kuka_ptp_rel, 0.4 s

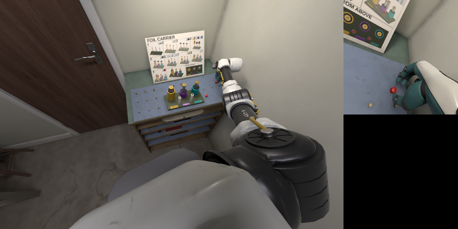R joints 41 38 39 26 -49 3, 530 -638 51, -1 0 -100, 86 -51 0, 27, tips 15 26 124, 24 68 126, 6 68 126, -10 40 66, -22 39 60. Torso joints 404. Base. Camera 59 -35 672, 47 -22 -86, -42 -91 0

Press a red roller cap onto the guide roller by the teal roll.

PTP_REL {A1 1.25, A2 -0.57, A3 -3.02, A4 -0.16, A5 1.80, A6 -1.20}
GRIP(27.2)
